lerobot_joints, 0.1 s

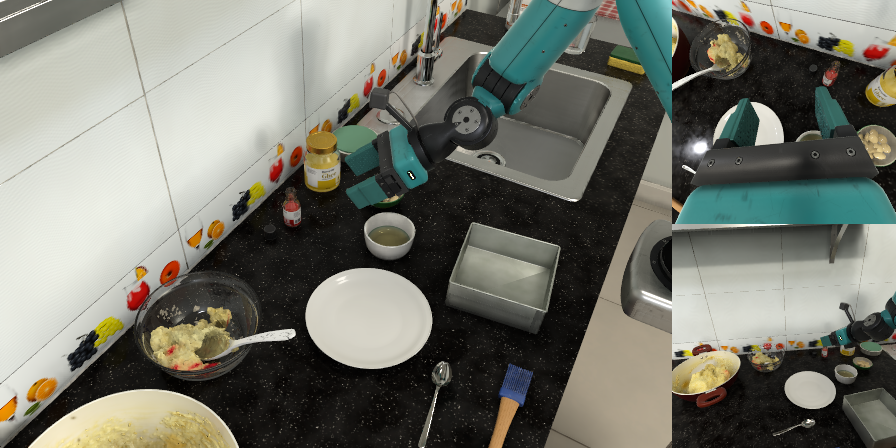R joints 13 36 129 -41 -26 131, 712 -42 189, 72 45 -53, 53 -85 -1, 70. Torso joints 809. Camera 376 585 764, 37 -62 -69, -86 -52 0
{"j1.pos": 12.6, "j2.pos": 35.9, "j3.pos": 129.2, "j4.pos": -41.5, "j5.pos": -26.5, "j6.pos": 131.2, "grip.pos": 74, "t1.pos": 809.1}

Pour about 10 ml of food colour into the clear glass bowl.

{"j1.pos": 11.5, "j2.pos": 43.0, "j3.pos": 122.6, "j4.pos": -36.3, "j5.pos": -31.8, "j6.pos": 137.8, "grip.pos": 74, "t1.pos": 809.1}
